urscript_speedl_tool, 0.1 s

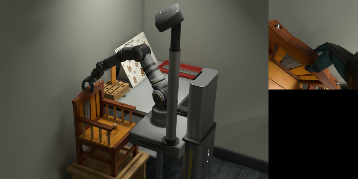R -283 1291 2383, 0 100 0, -87 0 50, 38, tips 12 14 104, 18 65 105, 3 65 105. Base. Camera 1782, 0 47 88, 100 0 0

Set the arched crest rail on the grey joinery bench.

speedl(in_tool([0.000, 0.000, 0.000, 0.00, 0.00, 0.00]), a=5)
rq_move(159)
set_thumb([0.000, 0.014, 0.000])
set_index([-0.001, -0.012, 0.000])
set_middle([0.000, -0.012, 0.000])
set_base([0.000, 0.000, 0.00])
